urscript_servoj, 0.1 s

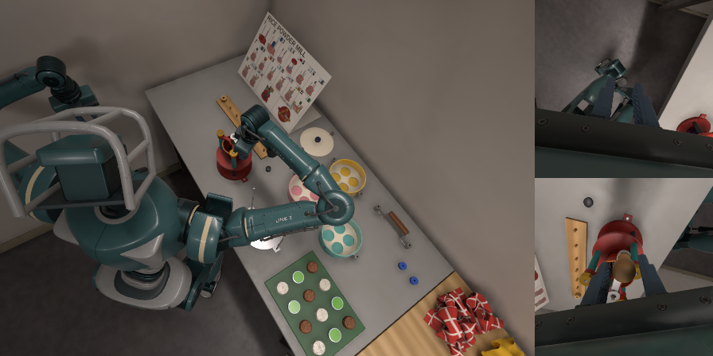R joints 142 65 -116 127 -62 86 -16, 339 -231 221, 10 12 -99, -96 26 -7, 39. L joints 119 72 -86 128 117 -108 -74, 302 281 231, 0 0 -100, 71 -70 0, 25. Torso joints 305. Base. Camera -126 -336 1020, 44 2 -90, 23 -97 9
servoj([2.4735, 1.1328, -2.0248, 2.2225, -1.0841, 1.5047, -0.2856]) # right
rq_move(164) # right
servoj([2.0764, 1.2637, -1.5039, 2.2407, 2.0462, -1.8914, -1.2882]) # left
rq_move(197) # left
set_torso([0.305])
set_base([0.000, 0.000, 0.0000])

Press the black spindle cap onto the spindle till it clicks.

servoj([2.4960, 1.1171, -1.9938, 2.1844, -1.0414, 1.5465, -0.2945]) # right
servoj([2.0760, 1.2647, -1.5040, 2.2414, 2.0457, -1.8909, -1.2886]) # left
set_base([0.000, 0.000, -0.0001])
